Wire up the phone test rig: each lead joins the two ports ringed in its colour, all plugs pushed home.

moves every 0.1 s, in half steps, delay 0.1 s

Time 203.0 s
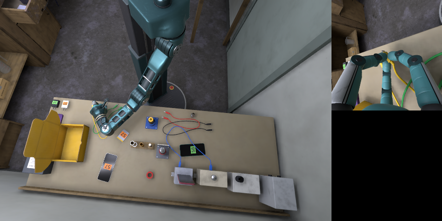C572 R389758345462568562536573442004t500492650i510506652m490506651e464723346

Ri492496496
Ri492496496
Ri492496496m507497496
R500492500i492496496m507497496e500492500
R500478500i492497496m508497496e500480500
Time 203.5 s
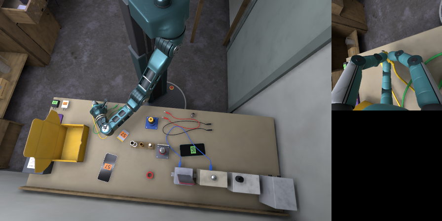C572 R389758346462568562536573442004t500492650i510506652m489506652e464723346

R500464500i492497496m507497497e500466500
R500452500i492497496e500460500
R500448500i492497496m508497496e502458500
R500452500i492497496m508497496e502460500
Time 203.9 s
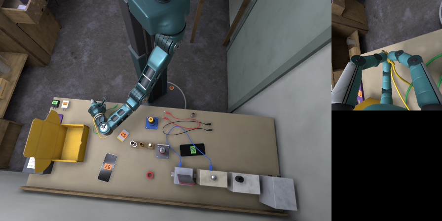C572 R389750345462568562536573442005t500492650i510506652m489506652e464717346

R500458500i492497496m508497496e500460500
R500460500i492497496m508497496e500460500
R500462500i492497496m508497496e500460500
R502462500i492497496m508497496e500460500
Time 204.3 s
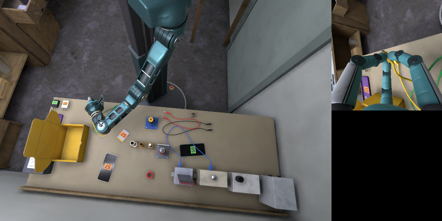C572 R389741345462568562536573442004t500492650i510506652m489506652e464708346

R502462500i492497496m508497496e500460500
R500462500t500500499i492497496m508497496e500460500
R500462500i492497496m508497496e500460500
R500468500i492497496m508497496e500458500
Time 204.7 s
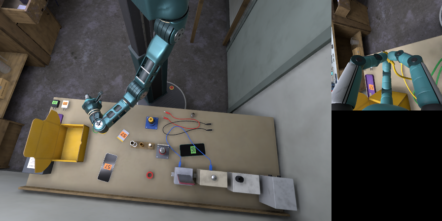C572 R389732345462568562536573442005t500492650i510506652m489506652e464699346

R500480500i492497496m508497496e500468500
Rt500501500i493496496m507496496e500486500
R500500500
hold
